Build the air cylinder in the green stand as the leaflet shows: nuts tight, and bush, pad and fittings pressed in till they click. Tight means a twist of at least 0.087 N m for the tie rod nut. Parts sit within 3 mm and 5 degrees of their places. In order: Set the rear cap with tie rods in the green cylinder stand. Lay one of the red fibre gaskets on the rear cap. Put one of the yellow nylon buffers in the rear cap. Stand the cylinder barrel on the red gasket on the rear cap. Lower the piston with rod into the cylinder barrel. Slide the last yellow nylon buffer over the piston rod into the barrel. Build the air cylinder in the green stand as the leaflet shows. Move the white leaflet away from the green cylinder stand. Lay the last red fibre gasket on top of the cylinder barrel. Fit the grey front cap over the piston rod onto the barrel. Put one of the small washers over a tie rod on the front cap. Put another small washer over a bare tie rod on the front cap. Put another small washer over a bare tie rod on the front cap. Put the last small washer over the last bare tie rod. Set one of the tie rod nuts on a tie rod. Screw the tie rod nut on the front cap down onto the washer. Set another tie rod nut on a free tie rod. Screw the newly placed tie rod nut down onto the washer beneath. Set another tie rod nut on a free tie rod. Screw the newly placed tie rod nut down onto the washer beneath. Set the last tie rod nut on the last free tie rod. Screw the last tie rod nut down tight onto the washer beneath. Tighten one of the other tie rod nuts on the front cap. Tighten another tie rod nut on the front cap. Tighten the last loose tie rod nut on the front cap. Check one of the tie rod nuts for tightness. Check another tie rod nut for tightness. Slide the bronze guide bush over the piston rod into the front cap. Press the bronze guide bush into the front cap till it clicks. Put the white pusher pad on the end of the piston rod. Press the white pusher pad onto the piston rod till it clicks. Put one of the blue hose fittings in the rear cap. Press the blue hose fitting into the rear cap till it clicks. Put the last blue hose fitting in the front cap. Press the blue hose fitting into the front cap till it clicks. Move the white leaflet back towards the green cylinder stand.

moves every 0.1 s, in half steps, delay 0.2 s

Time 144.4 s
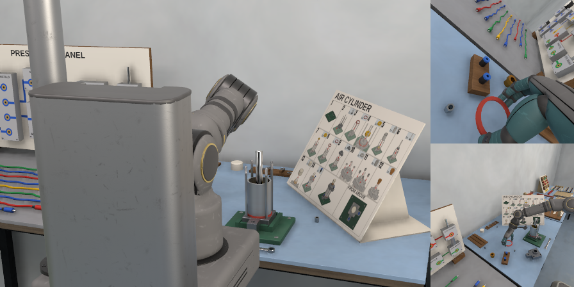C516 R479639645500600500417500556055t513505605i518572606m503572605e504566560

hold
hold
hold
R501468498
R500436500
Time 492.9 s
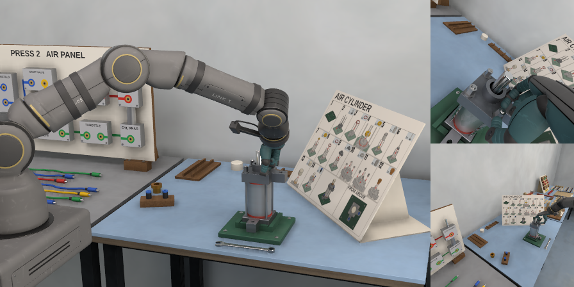C516 R525617595484599506535500594008t515525590i515554592m505536562e453547549

R500500500500502500500t500497500i500495500
R498500499500514500500t500497500i500495500
R499500497500534500500t500499499i500499499
R499498497500552500500t501510495i502491493m500500499
R499498497500568500500t502520489i504483486m500500497
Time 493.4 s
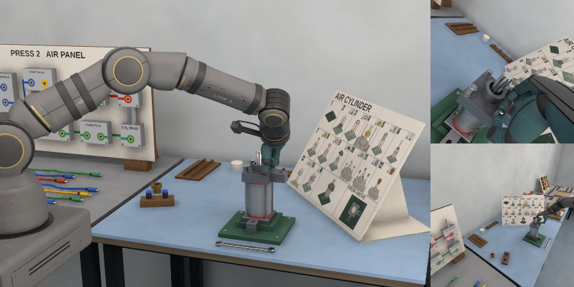C516 R525617595484598506535500594004t515525591i515547592m505536562e454547549

R499498497500578500500t504525484i506478481
R499498497500580500500m500500497
R498498499500572500500t503525483i506477480m500500497
R499498502500548500500
Rt503525482i506476479m500500497
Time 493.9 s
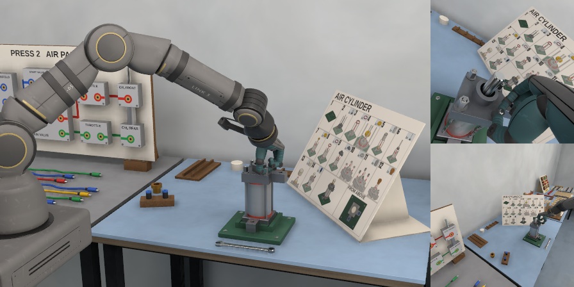C516 R525617595488598513570500571001t515528590i516546592m505536560e445536552

Ri506476478
hold
Rt503523483i506478480m500500498
R499500502499506502500t503525481i506477478m500500498
R499500502497528501500
R499498502497554501500m500501498
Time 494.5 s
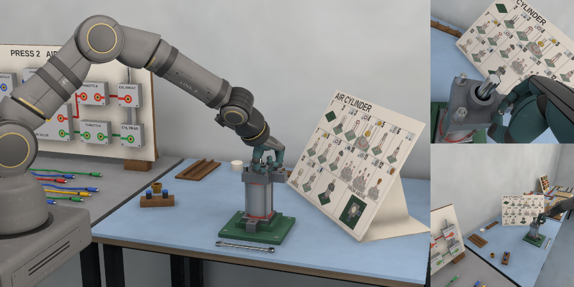C516 R525617594492598516587499550000t515528591i516546593m506536556e441533554

R497500501498568499500
R497502503500564500500
R497502501500544500500
hold
hold
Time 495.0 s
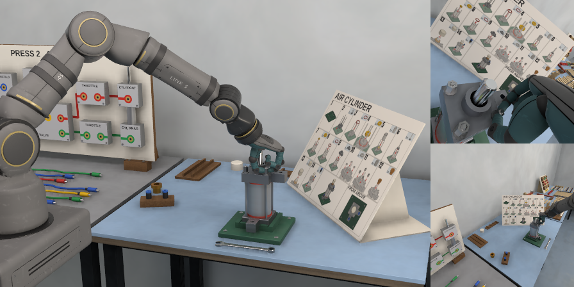C516 R525617594497599517598500518001t515528591i516546593m506537553e434533564

hold
R500500504
hold
hold
hold
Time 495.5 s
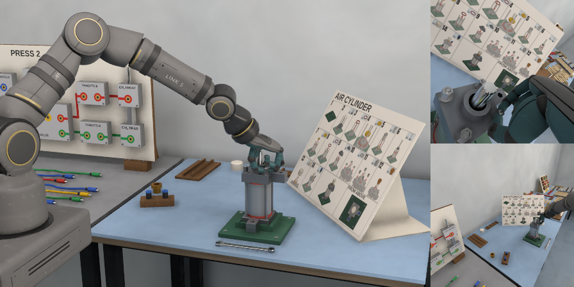C516 R525617594499598517600500509001t515528591i516546593m506537553e432534567

R501500503500496500500t502521486i505480483
R501498503500488500500t501509496i502491495
R501498503499462502500t500499500i500501500
R501498503499432502500e550492428
R502498501500402500500t500498500i498502500
R502498501503386499500t500497500i499502500
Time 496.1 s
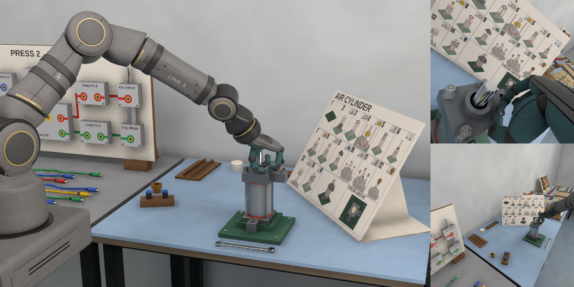C516 R525617595496599516598501521002t515528591i517547593m506537553e434533565

R501500503503384499500t500495499i499506499m500500501
R501500503502394501500t500494500i499507499m500499505
R501502503500426500500t499498500i499505499m500498506
R500502500t500502500m500499506
Ri500499500m500500505
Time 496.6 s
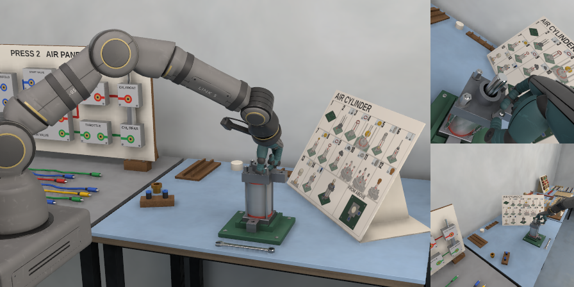C516 R525616595486599509554500584011t515522591i515554592m506537555e448539550

Rt500502500i500499500
hold
R500500500500498500500t500502500i501497500m500501502
R499500502500490500500t500504500i501495500
R499502502500480500500i501495500
R499502502500480500500i500495500
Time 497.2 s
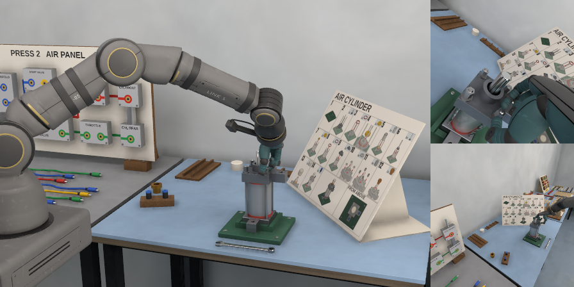C516 R525617595485599508546500589008t515525591i515554592m506536561e452543549

Rt499500500i500495500
R500498500500502500500t499497500i500495500
R500500500500516500500t500503498i501495497m500500499
R499500497500534500500t502514492i503487490m500500497
R500500496500550500500t503523485i505480482
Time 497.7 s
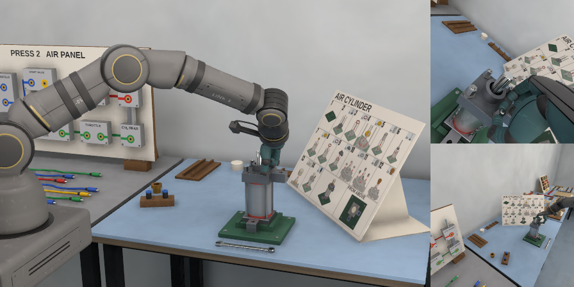C516 R525617595484599506536500593002t515527591i515547592m506537563e453546549

R500496496500568500500t504524483i506479480m500500497
R499496497500578500500t504525482i506477479m500500497
R499496497500580500500e446456534
R498498499500572500500i506476479m500500497
R499498502500548500500
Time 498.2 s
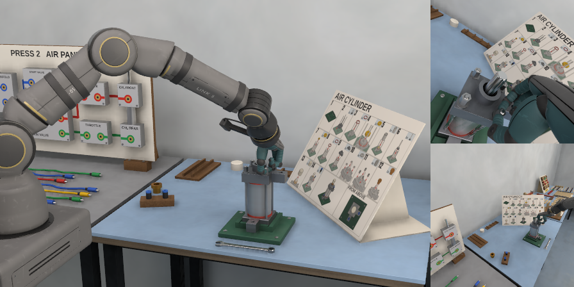C516 R525617595487599511564500577001t515528590i516546592m506537559e447537550

R499498502
R499498502500506500500t504525481i506476478m500500498
hold
hold
R499496502499528502500i506476477m500500498
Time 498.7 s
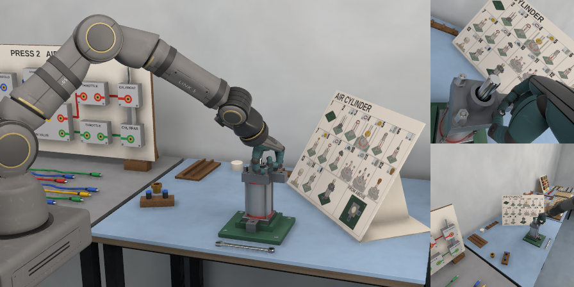C516 R525617595492598516589500546001t515528591i516546593m506537556e440533555

R499494502499556502500
R499494502499580502500
R499496502500584500500
R497498501498580499500
R497500501499570497500
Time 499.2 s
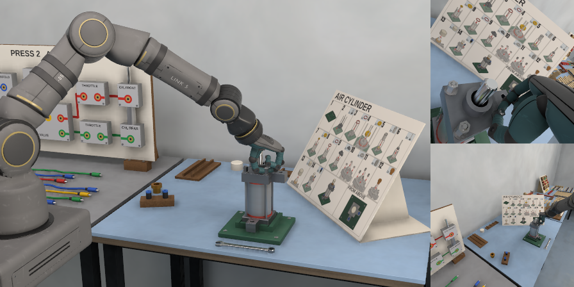C516 R525617594496598517599501516001t515529591i516546593m506537553e435533562

R497500501499548497500
hold
hold
hold
hold
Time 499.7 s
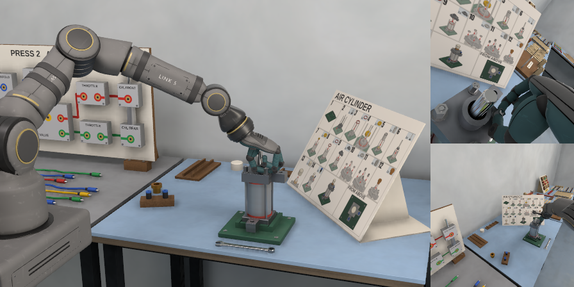C516 R525617594504598517598499478001t515529591i516546593m506537553e424542579

R500496504499496502500t502514492i503486490
R502492505499488502500t499500500i500499500
R505492504499458502500t500499500i500501500
R506492502501426503500t500498500i500502500
R505494498501394503500t501498499i500502499e584444364
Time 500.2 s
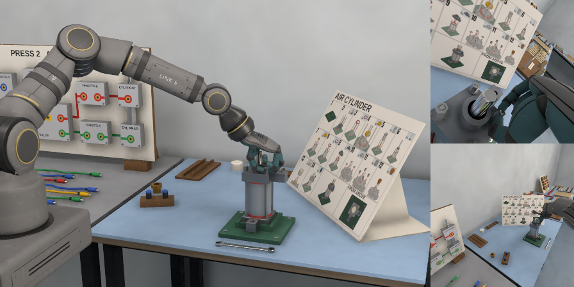C516 R525616595503599517598500482001t514528591i515547593m506537553e425541579

R505496498500378500500t501497500i500503500
R502500501502374496500t500494500i499507499m500499503
R501504503503384497500i499505499m500499506
R499504502504420500500t499499500m500500507
Rt500503500m500500505
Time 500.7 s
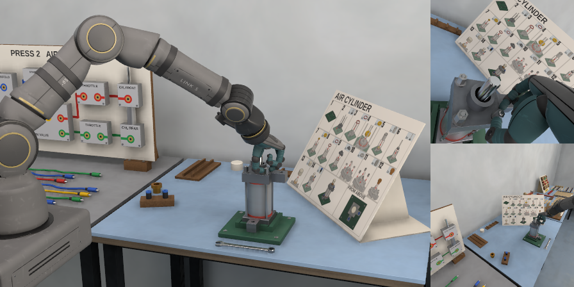C516 R525616595491599513587501549007t515524591i515551593m506537554e441534556

Rm499500504
hold
hold
R498502499500504500500t500502500i501497500
R498502499500506500500t500504500i501495500
